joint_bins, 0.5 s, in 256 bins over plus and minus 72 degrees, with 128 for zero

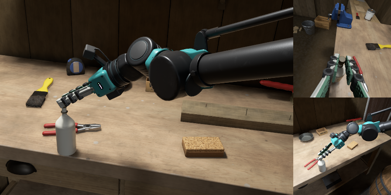R joints -49 14 117 39 48 130, 597 591 1048, 9 81 -57, 99 -11 0, 16. Camera -122 269 1467, 87 14 -47, 19 -98 6

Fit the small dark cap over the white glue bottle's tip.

128 128 129 128 128 128 1
